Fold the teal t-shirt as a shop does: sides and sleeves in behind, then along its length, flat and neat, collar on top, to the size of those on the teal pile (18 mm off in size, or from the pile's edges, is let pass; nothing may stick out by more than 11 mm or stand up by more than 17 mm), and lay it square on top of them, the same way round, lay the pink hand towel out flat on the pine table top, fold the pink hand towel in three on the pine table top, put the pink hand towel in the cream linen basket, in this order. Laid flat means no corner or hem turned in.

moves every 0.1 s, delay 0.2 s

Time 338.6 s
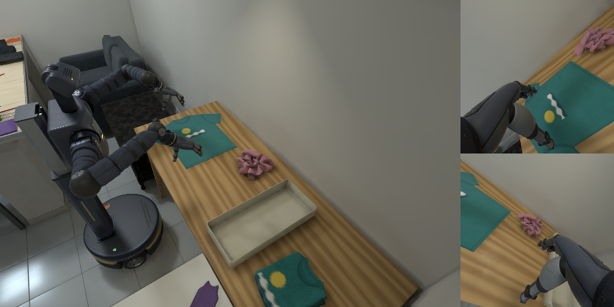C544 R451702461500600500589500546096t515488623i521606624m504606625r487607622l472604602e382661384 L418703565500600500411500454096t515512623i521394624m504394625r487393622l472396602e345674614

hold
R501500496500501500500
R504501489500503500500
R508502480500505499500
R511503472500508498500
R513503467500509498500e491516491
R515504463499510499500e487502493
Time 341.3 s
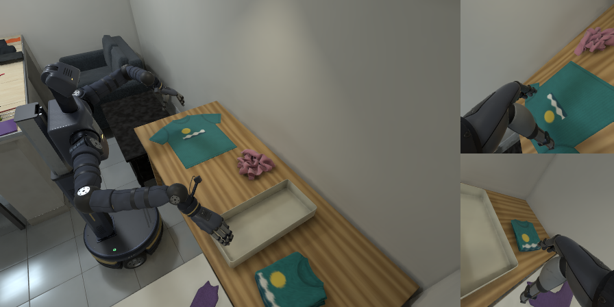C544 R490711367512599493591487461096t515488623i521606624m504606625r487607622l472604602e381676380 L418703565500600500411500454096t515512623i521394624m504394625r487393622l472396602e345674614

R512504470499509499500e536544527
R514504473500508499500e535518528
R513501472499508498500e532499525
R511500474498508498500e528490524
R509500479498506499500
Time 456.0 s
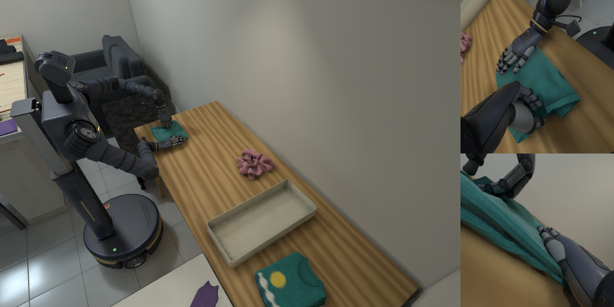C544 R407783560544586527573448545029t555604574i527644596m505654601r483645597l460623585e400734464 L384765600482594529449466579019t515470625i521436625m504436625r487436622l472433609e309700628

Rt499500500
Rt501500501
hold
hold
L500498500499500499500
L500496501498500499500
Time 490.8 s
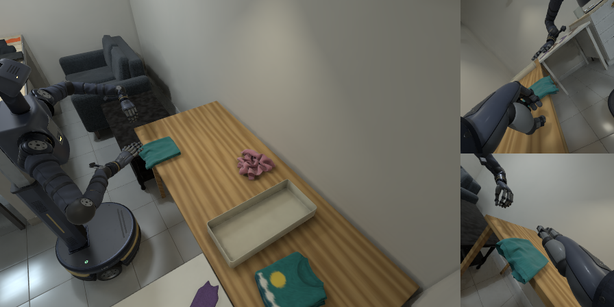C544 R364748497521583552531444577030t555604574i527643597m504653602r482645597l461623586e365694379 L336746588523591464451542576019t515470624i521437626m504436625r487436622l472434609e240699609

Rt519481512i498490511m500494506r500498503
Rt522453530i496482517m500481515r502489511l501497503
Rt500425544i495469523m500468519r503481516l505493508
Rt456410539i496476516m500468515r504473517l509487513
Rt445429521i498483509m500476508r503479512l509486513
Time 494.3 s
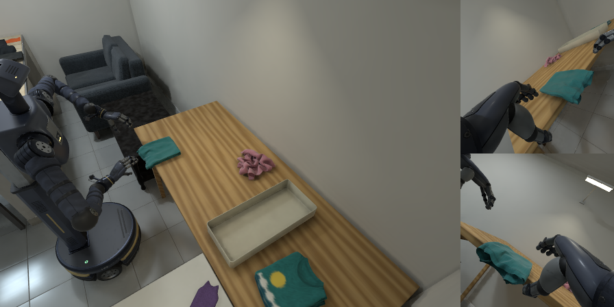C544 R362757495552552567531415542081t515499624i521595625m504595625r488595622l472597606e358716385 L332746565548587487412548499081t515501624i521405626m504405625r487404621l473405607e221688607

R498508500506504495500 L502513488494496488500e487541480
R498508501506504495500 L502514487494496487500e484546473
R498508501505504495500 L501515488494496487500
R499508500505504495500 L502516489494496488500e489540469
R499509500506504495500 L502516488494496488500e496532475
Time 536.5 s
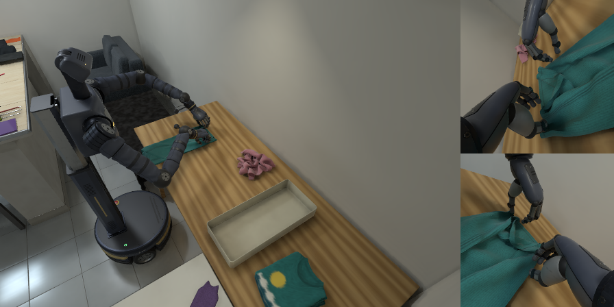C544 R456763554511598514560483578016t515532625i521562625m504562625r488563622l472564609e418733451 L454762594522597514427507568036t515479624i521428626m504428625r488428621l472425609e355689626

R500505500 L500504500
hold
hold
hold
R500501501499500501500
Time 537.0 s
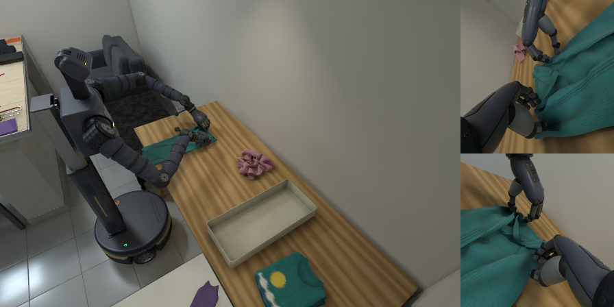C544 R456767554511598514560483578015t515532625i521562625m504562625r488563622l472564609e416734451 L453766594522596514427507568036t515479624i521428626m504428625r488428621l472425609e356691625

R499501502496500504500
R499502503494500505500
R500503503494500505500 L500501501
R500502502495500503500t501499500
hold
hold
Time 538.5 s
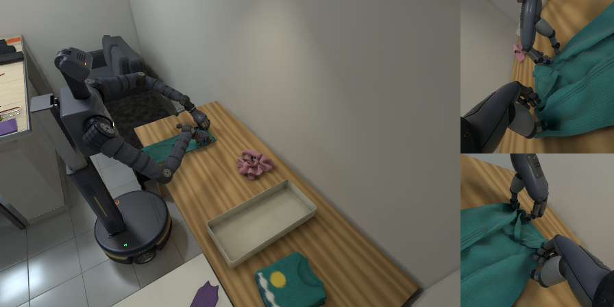C544 R456768555504600504561494579015t515532624i521562625m504562625r488563622l472564609e419732456 L453766594522596514427507568034t515478624i521429626m504429625r488429621l472426609e356692625

Ri500501500 Lt500497500i500504500m500504500r500504500l500505500
Lt500497500i500505500m500505500r500504500l500505500
R499502500500499501500 Lt500497500i500504500m500505500r500504500l500506500
Lt500497500i500504500m500505500r500504500l501506500
R500502500500500500500t501498500 Lt499496500i500505500m500505500r500504500l501506500
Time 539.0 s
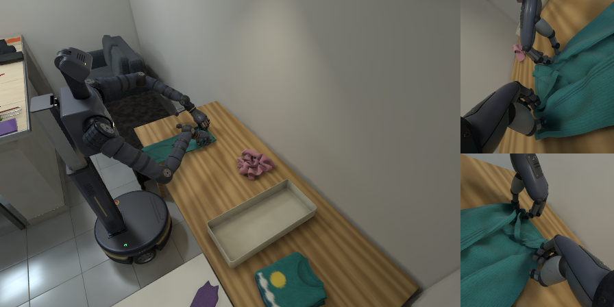C544 R456768555504600504561494579015t515532625i521562626m504562625r488563622l472564609e419732456 L453766594522596514427507568021t515473624i521438625m504436625r488435621l472435609e356692625

Ri500501500 Lm500505500r500504500l500506500
Lt500496500i500505500m500505500r500504500l500505500
Lt500496500i500505500m500505500r500504500l500505500
Ri500501500 Lt500496500i500505500m500505500r500504500l500506500
Rt500499500 Lt500496500i500506499m500505500r500504500l500506500
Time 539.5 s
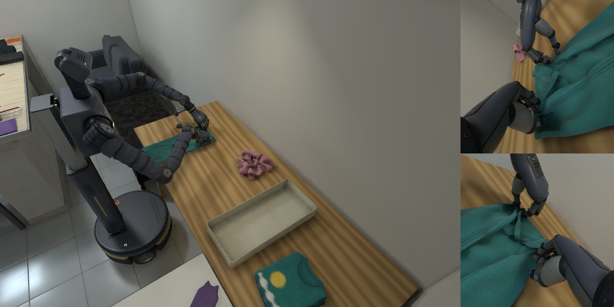C544 R456768555503600504560495579016t516531624i521562625m504562625r488563622l472564609e419731456 L453766594522596514427507568009t515468624i521444625m504444625r488442621l472444609e356692625

Lt500496500i500506499m500505500r500504500
Lt500495500m500505500r500504500
Lt500494500r500504500
Lr500505500
R500502500 Lt501483494i498510496m500505497
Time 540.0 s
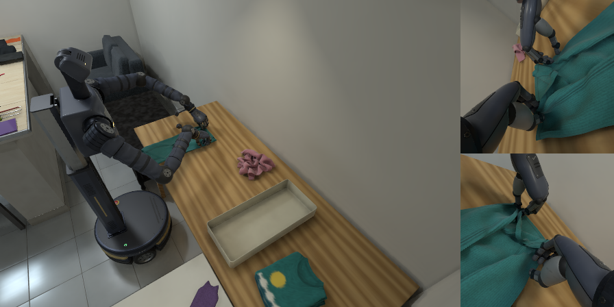C544 R456768555503600504560495579016t515531624i521562625m504562625r488563622l472564609e419731456 L453766594522596514427507568000t515465625i522450626m504451626r488448621l472451609e356692625

Lt503468486i497518492m501510495
Lt506459477i497525488m501513493
Rt500499501
hold
Rt499499501
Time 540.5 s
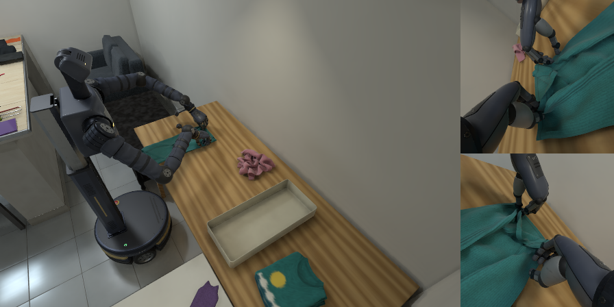C544 R456768555503600504560495579016t515531624i521562625m504562625r488563622l472564609e419731456 L453766594522596514427507568000t516462625i522450626m505452626r488453621l472451609e356692625

hold
Rt499498500
Ri499501500
hold
hold
Ri500501501
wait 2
Ri501501500
hold
Rt500499500
L500498500
L500495501
L501492503
L501490504
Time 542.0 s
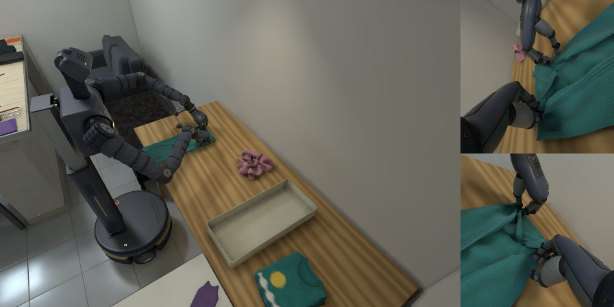C544 R456768555503600504561495579016t515531624i521562625m504562625r488563622l472564609e419731456 L453765594522596514427507568000t515462625i521450626m506452626r488453621l472451609e356691625

L500488506
L499487507
Rt500499501 L499489507
L498493508
L497495510
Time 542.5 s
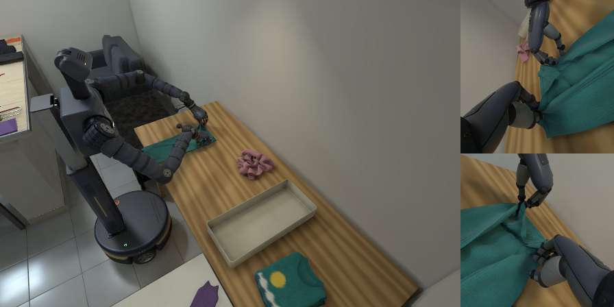C544 R456768555503600504561495579016t515531624i521562625m504562625r488563622l472564609e419731456 L453760597522596514427507568000t515462625i521450626m506452626r488453621l472451609e354689627

L496496511
L495498512
L494499514
L494499514
Ri500500501 L493499515e491498506
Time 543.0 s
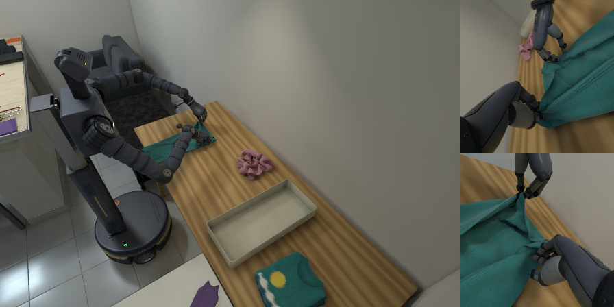C544 R456768555503600504561495579016t515532625i521562625m504562625r488563622l472564609e419731456 L451757602522596514427507568000t515462625i521450626m506452626r488453621l472451609e351688629

L493499514e494497505
Rt500499500 L494499513
L495502512
Ri500501500 L494505511
L494506511500500501500
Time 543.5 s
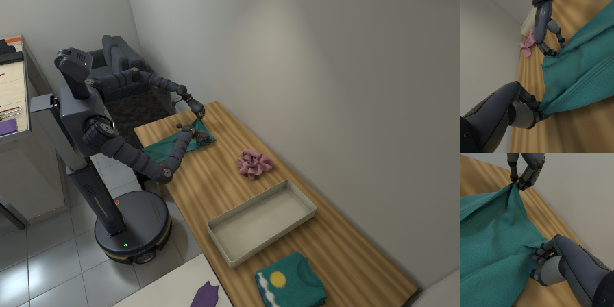C544 R456768555503600504561495579016t515531625i521562626m504562625r488563622l472564609e419731456 L447756610522596514427507568000t515462625i521450626m506452626r488453621l472451609e346688632

L495508511
Rt499499500i500501500 L496510510
L496510508
L496509507
Ri500501500 L497507505
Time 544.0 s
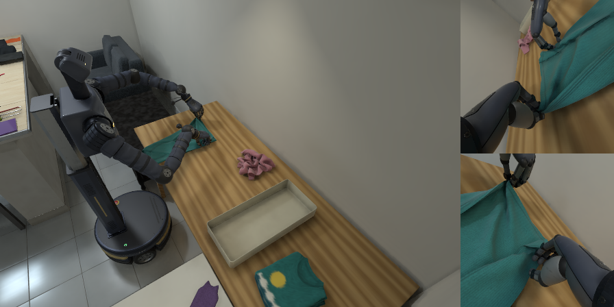C544 R456768555503600504561495579016t515531625i521562626m504562625r488563622l472564609e419732456 L444760616521597514427506568000t515462625i521450626m506452626r488453621l472451609e343691633

Rt500499500 L499504503
hold
Ri500501500
Rt500499500 L500500500
hold
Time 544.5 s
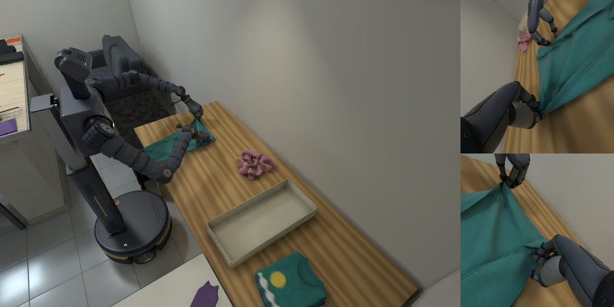C544 R456768555503600504561495579016t515531624i521562625m504562625r488563622l472564609e419732456 L443763618521597514427506568000t515462625i521450626m506452626r488453621l472451609e342693633

Ri500501500 L501499500
L502497498
L503494496
L504492494
L506490492
L507491491
L507493490
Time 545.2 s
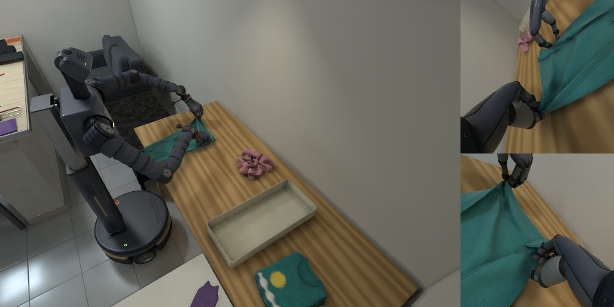C544 R456768555503600504560495579016t515531624i521562625m504562625r488563622l472564609e419732456 L444760616521597514427506568000t515462625i521450626m506452626r488453621l472451609e343692633

L507495489
L508496488e510494496
L508497487
L509497486
L509498486
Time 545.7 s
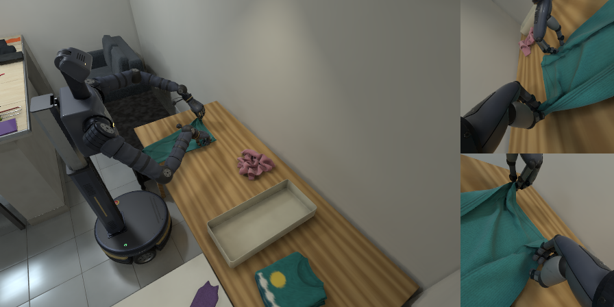C544 R456768555503600504560495579016t515531624i521562625m504562625r488563622l472564609e419731456 L448757611521597514427506568000t515462625i521450626m506452626r488453621l472451609e347689632

L509499487
L508500487
L508501487
L508502488
Ri500500501 L507505488
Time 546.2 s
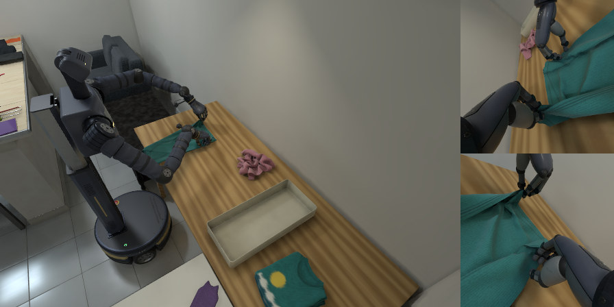C544 R456768555503600504560495579016t515531624i521562625m504562625r488563622l472564609e419731456 L452756603521597514427506568000t515462625i521450626m506452626r488453621l472451609e352688629

Rt500500501 L507508487e509501493
L507509489e508501493
L507510490
L505511492
Rt500499500 L504511493
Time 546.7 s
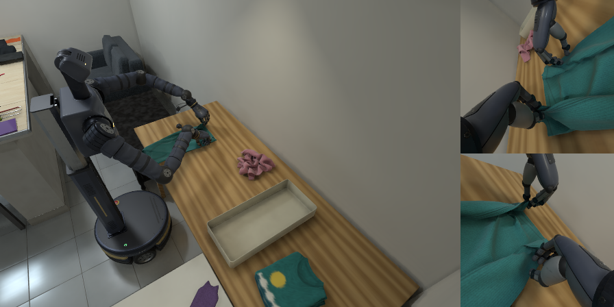C544 R456768555503600504560495579016t515532625i521562626m504562625r488563622l472564609e419732456 L457759596521597514427506568000t515462625i521450626m506452626r488453621l472451609e357689625

L504509496500500499500
R500502500i500501500 L503508496
L501506498
hold
Ri501501500
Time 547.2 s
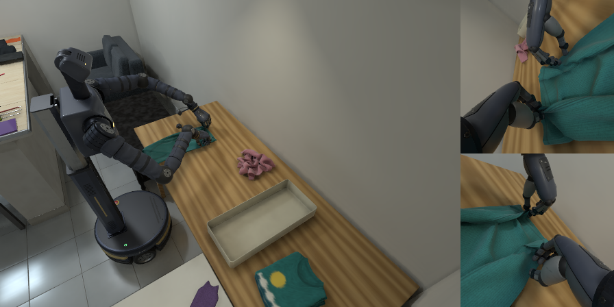C544 R456768555503600504561495579016t515532625i521562626m504562625r488563622l472564609e419732456 L459764593522597514427507568000t515462625i521450626m506452626r488453621l472451609e360692621

Rt500499500
hold
R500500499i500501500 Lt504464481i497521490m499509494r500498501l500498500
R501497497 Lt502483492i499505497m499496498r499491501l499491501
R503493495t500499500 Lt500506499i500488501m500487500r499479502l499480501
R505489494500501500500 Lt500516500i499483500m500482501r498481500l500478500
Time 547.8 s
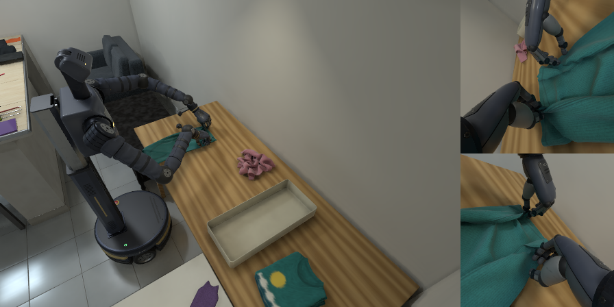C544 R456768554503600504560495579016t515531625i522563626m504562625r488563622l472564609e419732456 L459765593522597514427507568000t515462625i522449626m503453625r488452622l472450609e360693621

R508488493499502501500t500501500i500499500 Lt500520501i499481500m501485500r501487499l501486499
R513489492499503502500t500501500 Lt500512501i500489499m500488500r501494499
R517491493498505502500 L501500499i500496499m501494500
R520493495498505501500 L502500498t500499500i500501499m500497500
R520497498498504501500 L502500496i500501500
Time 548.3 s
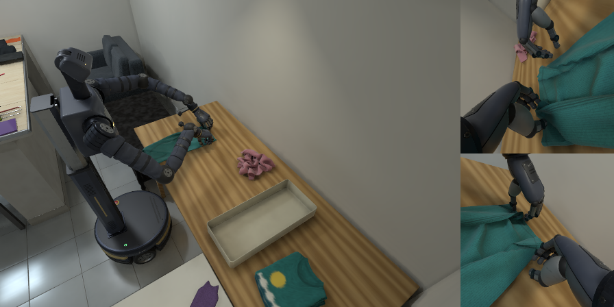C544 R461762551502600503564497577016t515531625i521562626m504562625r488563622l472564609e421729454 L459765593522597514427507568032t515477624i521429626m504431625r487430622l472428609e360693621

R519500501 L503500494
R516503503 L504499494
R515506503500500500500 L504498494
R513507503 L503497495
R510506503 L502496496
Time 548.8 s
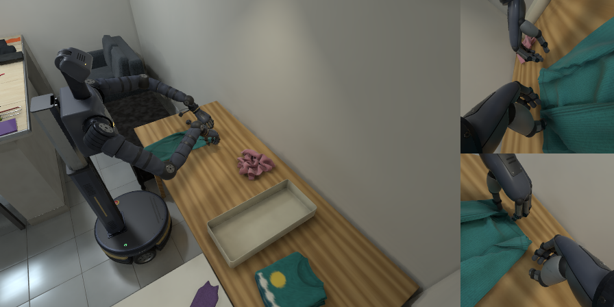C544 R471762551500600500567500574016t515532625i521562626m504562625r488563622l472564609e424726458 L461764590522597514427507568031t515476624i521430625m504430625r487429622l472428609e361693620

R506504503 L501497497
hold
L500500499
hold
hold
L498496501
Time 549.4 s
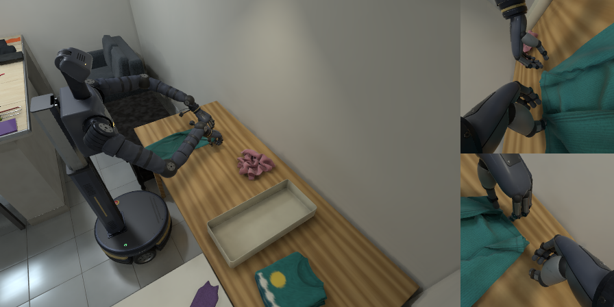C544 R475764552500600500567500574016t515532625i521562626m504562625r488563622l472564609e425725461 L462763589522597514427507568031t515476624i521430625m504430625r487429622l472428609e363692619

R499501502 L496492501
R498501504 L494488502e496488507
R498500506 L491486503
R498499507 L489484503
R497500508 L487485503499500501500
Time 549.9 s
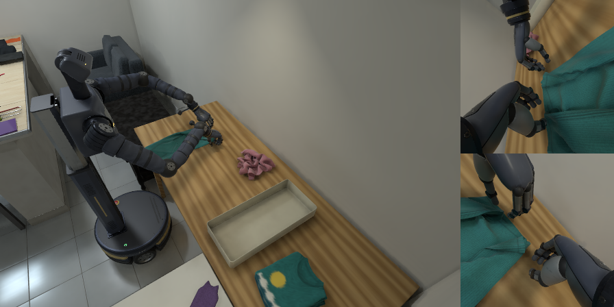C544 R474765553500600500567500574016t515532625i521562626m504562625r488563622l472564609e425726462 L460759589522596514427507568031t515476624i521430625m504430625r487429622l472428609e361689621

R497500508 L486486504499500502500
R497500509 L485487505499500503500
R497500510 L483489505498500503500
R497500511 L482490505497500503500
R496500512 L481491506498500504500
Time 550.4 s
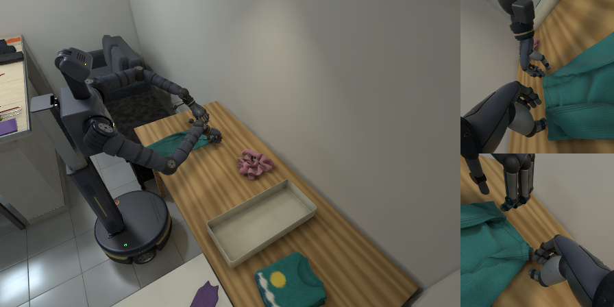C544 R473765558500600500567500574016t515532625i521562626m504562625r488563622l472564609e424726466 L452752591519597513427506568031t515476624i521430625m504430625r487429622l472428609e355683627

R496500512 L480492505498500504500
R497500511 L480493504498500504500e486492509
R497499512 L480494503498500504500e487491508
R497500512 L480495502497500504500
R496500512 L480495502497500504500
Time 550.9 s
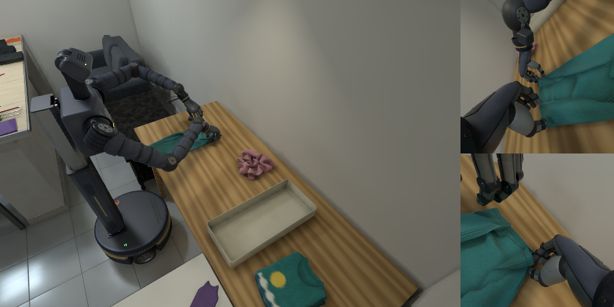C544 R471765564500600500567500574016t515532625i521562626m504562625r488563622l472564609e424726472 L441747594513599509426504568031t515476624i521430625m504430625r487429622l472428609e347679633

R496501512 L479496501497500504500
R496501512 L479495499497500505500
R496501512 L479496498497500505500
R496501512 L480497497497500504500
R496501514 L480499495498500504500
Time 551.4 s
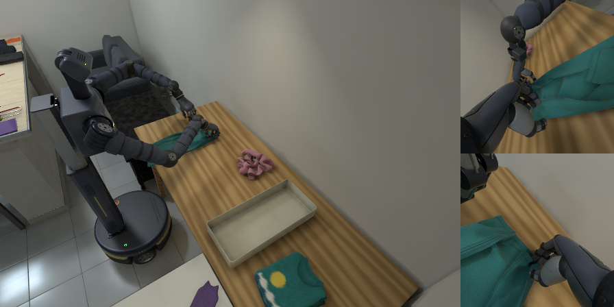C544 R469765571500600500567500574016t515532625i521562626m504562625r488563622l472564609e423725478 L429744594505600503426502567031t515476624i521430625m504430625r487429622l472428609e339677637

R495502514 L480500494499500503500
R495502514 L482500494499500502500e489495504
R495502513 L484499494
R496501511 L488499495
R497500507 L491501496
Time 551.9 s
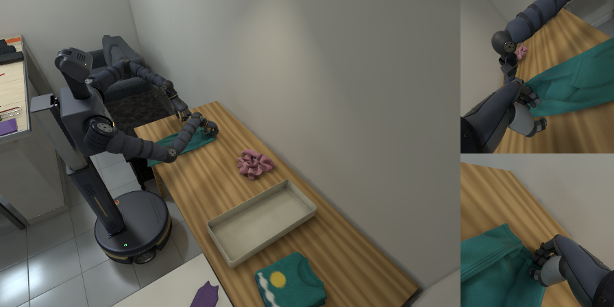C544 R466766579500600500567500574016t515532625i521562626m504562625r488563622l472564609e421724485 L418744591500600500426500567031t515476624i521430625m504430625r487429622l472428609e332676639

R498500504 L496500497
L499500499
hold
hold
R500493499
R500486497
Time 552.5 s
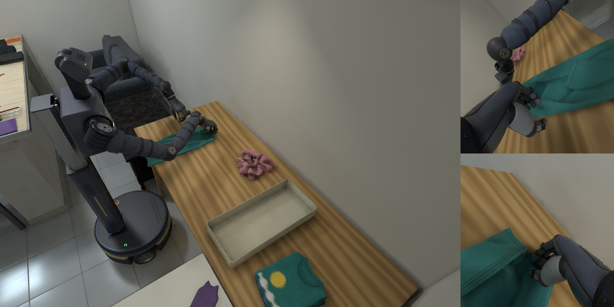C544 R465767582500600500567500574016t515532625i521562626m504562625r488563622l472564609e420723488 L415744589500600500426500567031t515476624i521430625m504430625r487429622l472428609e329675640

R500480495500499500500
R499478491500497500500e509494490
R499476486500494500500e511493484
R499476482500492500500e511494480
R499477477500491501500
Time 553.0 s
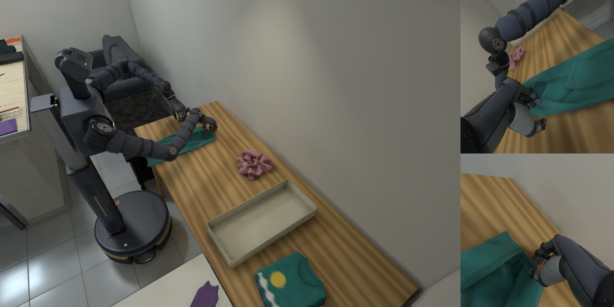C544 R465759579500600500566500575016t515532625i521562626m504562625r488563622l472564609e423722485 L415744589500600500426500567031t515476624i521430625m504430625r487429622l472428609e329675640

R499480472500490501500
R500484469500491500500
R500487470500492500500
R499492475499494501500
R499495481499496501500
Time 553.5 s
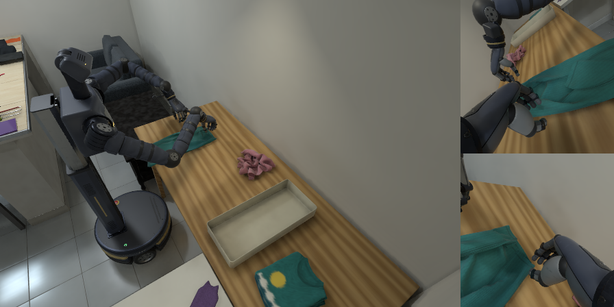C544 R465747566501600501552499585016t515532625i521562626m504562625r488563622l472564609e428720471 L415744589500600500426500567031t515476624i521430625m504430625r487429622l472428609e329675640

R500498490500497500500
R500500497500499500500
R500500500
hold
L500500499500501500500
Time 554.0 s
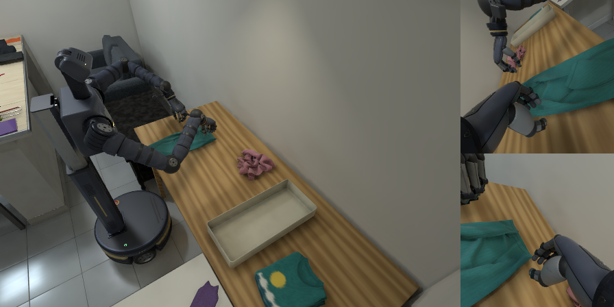C544 R465745557500600500546500589016t515532625i521562626m504562625r488563622l472564609e429719463 L415744589500600500426500567031t515476624i521430625m504430625r487429622l472428609e329675640

L500502496500503500500
L500505493500506500500
L501508490500509500500
L502511488500512500500
L501516487500514500500
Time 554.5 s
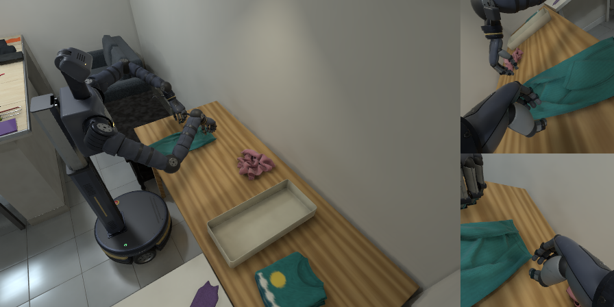C544 R465745557500600500546500589016t515532625i521562626m504562625r488563622l472564609e429719463 L415746587500600500431500572031t515476624i521430625m504430625r487429622l472428609e331676640

L501519487500515500500
L501521489500515500500
L501521491500513500500e513513493
L501522494500508500500e510511494
L501522496e507511495
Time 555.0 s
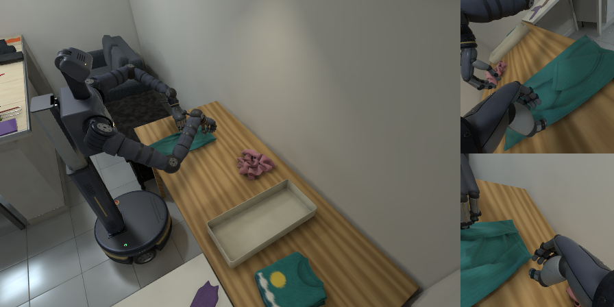C544 R465745557500600500546500589016t515532625i521562626m504562625r488563622l472564609e429719463 L416755581500600500453500588031t515476624i521430625m504430625r487429622l472428609e338684636

L500518497e503509497
L500513499e502506498
L500507500
hold
hold
